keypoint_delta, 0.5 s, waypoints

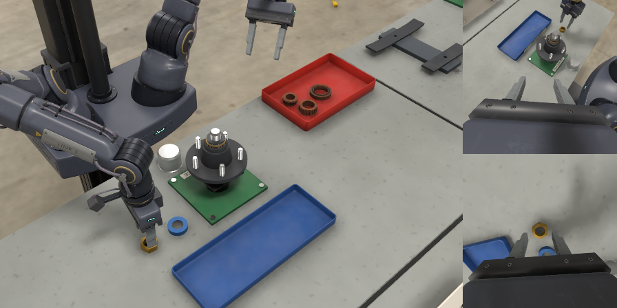R -196 942 704, 0 100 -1, -51 1 86, 50. L 71 724 1077, -19 77 -61, -95 0 30, 58. Base. Camera 994, -1 70 71, 100 1 0

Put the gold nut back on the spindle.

R502536502499500500500500500 B500500500
